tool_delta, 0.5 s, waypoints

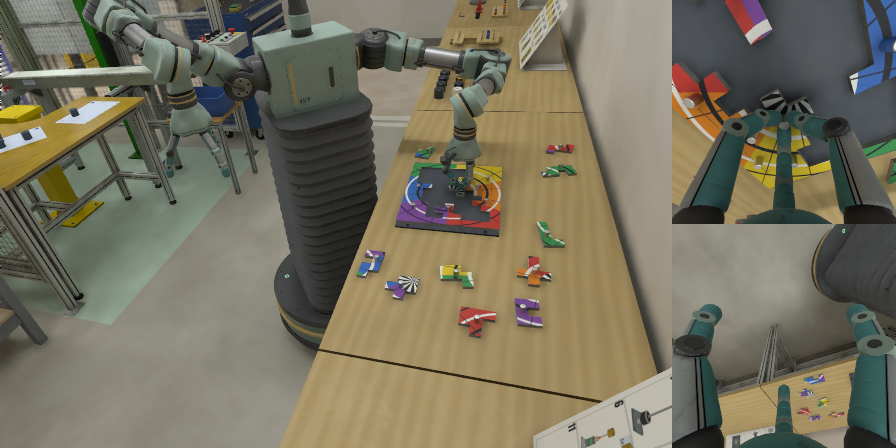R -376 497 961, 0 100 0, 94 0 35, 142, tips 0 -82 147, 71 41 147, -71 41 147. L 286 727 1123, 0 100 0, -96 0 28, 8, tips 0 12 146, 10 -5 146, -11 -6 146. Base. Camera 1578, -7 60 80, 99 11 0

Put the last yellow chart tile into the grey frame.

R500500500500500500500 L497496479500500496513t500506500i505497500m495497500 B500500500
